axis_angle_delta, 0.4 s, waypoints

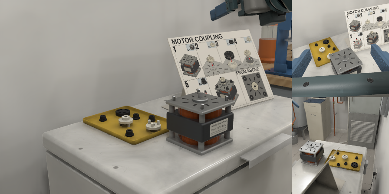R 295 257 378, 84 -45 -29, -46 -89 3, 110. Camera -86 934 423, 67 -68 -29, -72 -69 -2

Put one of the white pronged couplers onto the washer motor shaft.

position: 14.2 -3.6 -8.0; rotation: 0.48 0.88 0.00 28.3
